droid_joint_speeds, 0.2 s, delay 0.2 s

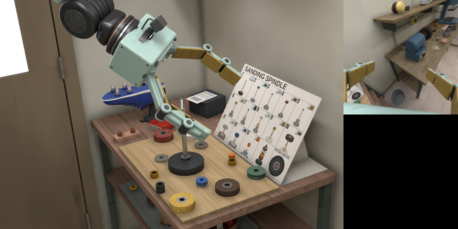R joints 8 18 141 -134 37 0, 687 -244 459, 61 -53 -59, -76 -60 -25, 176. Torso joints 230. Camera 225 -1036 858, 36 84 -41, 90 -43 -8

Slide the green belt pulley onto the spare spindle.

[-0.27, 0.13, -0.13, 0.02, -0.06, -0.21, 0.00, 0.000]
